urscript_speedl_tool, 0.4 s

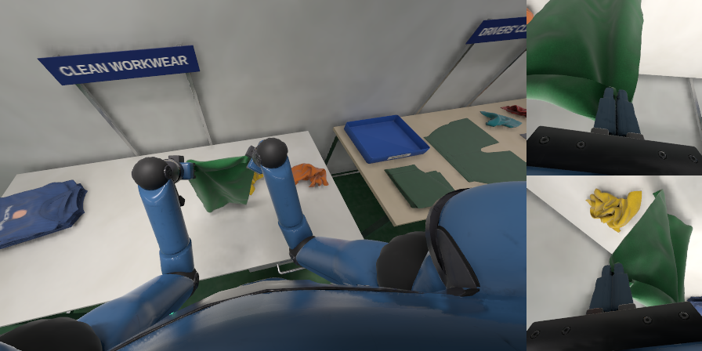R -30 517 431, -23 79 57, -46 43 -78, 4. L -258 517 384, -3 78 62, -100 -1 -3, 6. Base. Head -12 55. Camera 1751, 0 82 57, 100 0 0

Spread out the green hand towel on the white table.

speedl(in_tool([0.000, 0.000, 0.000, 0.00, 0.00, 0.00]), a=5) # right
rq_move(255) # right
speedl(in_tool([0.000, 0.000, 0.000, 0.00, 0.00, 0.00]), a=5) # left
rq_move(243) # left
set_base([0.009, 0.193, -0.005])
set_head([0.00, 0.00])
